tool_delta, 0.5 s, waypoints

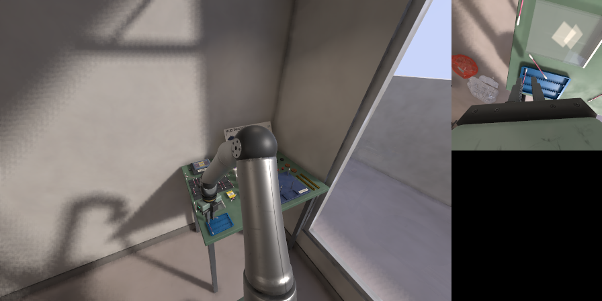R -77 671 450, -2 99 -16, 72 12 68, 18. Base. Camera 719, 0 53 85, 100 0 0

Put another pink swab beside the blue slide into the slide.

R527523491513468441500 B500500500
